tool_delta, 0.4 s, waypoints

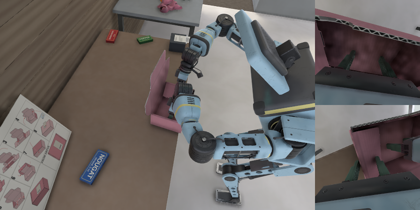R 177 916 887, -18 95 -25, -28 -29 -91, 46. L 133 966 746, -17 98 6, -32 0 -95, 70. Base. Camera 1762, 5 77 64, 100 -6 0

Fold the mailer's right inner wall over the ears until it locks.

R486492539530479496499 L501500518500501500501 B500500500
